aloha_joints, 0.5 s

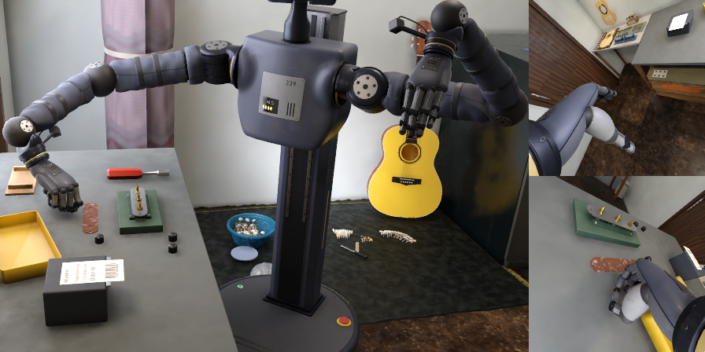R joints 76 53 -87 59 125 -80 -95, 561 -361 2, 0 0 -100, -6 100 0, 1, tips 18 34 106, 18 57 107, 7 43 71, -10 40 62, -21 39 56. L joints 23 92 25 117 97 -99 29, 374 410 346, 0 0 -100, -100 0 0, 96, tips 15 12 123, 21 -106 124, 4 -106 125, -13 -107 122, -28 -104 102. Torso joints 587. Camera 1607 669 740, -83 -39 -40, -45 89 6
[0.404, 1.604, 0.439, 2.050, 1.692, -1.730, 0.501, 1.00, 0.015, 0.012, 0.123, 0.021, -0.106, 0.124, 0.004, -0.106, 0.125, -0.013, -0.107, 0.122, -0.028, -0.104, 0.102, 1.333, 0.924, -1.522, 1.028, 2.177, -1.392, -1.652, 0.01, 0.018, 0.034, 0.106, 0.018, 0.057, 0.107, 0.007, 0.043, 0.071, -0.010, 0.040, 0.062, -0.021, 0.039, 0.056, 0.587]

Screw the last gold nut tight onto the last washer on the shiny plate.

[0.405, 1.607, 0.439, 2.050, 1.695, -1.730, 0.501, 1.00, 0.015, 0.012, 0.123, 0.021, -0.106, 0.124, 0.004, -0.106, 0.125, -0.013, -0.107, 0.122, -0.028, -0.104, 0.102, 1.470, 0.812, -1.584, 0.972, 2.141, -1.751, -2.012, 0.00, 0.018, 0.039, 0.104, 0.019, 0.052, 0.105, 0.007, 0.043, 0.066, -0.010, 0.041, 0.058, -0.021, 0.040, 0.054, 0.586]
